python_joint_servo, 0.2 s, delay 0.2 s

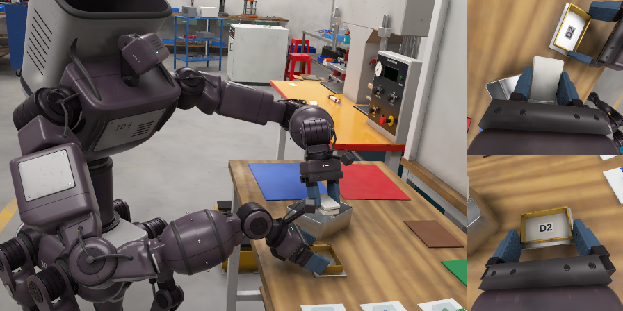R joints 78 28 -36 91 -147 48 12, 816 66 32, 60 62 -51, 72 -70 0, 90. L joints 86 68 -42 109 67 -75 -154, 769 189 108, 40 -24 -89, -52 -85 0, 44. Torso joints 79. Camera 1202 -787 604, -56 75 -35, 79 62 6
right.servo_j([1.355, 0.489, -0.635, 1.593, -2.569, 0.843, 0.216])
right.gripper.move(0.090)
left.servo_j([1.499, 1.181, -0.732, 1.906, 1.163, -1.305, -2.685])
left.gripper.move(0.044)
torso.move(0.079)

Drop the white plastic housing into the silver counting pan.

right.servo_j([1.355, 0.489, -0.635, 1.591, -2.570, 0.842, 0.216])
right.gripper.move(0.080)
left.servo_j([1.349, 1.340, -0.676, 2.027, 1.161, -1.233, -2.593])
left.gripper.move(0.035)
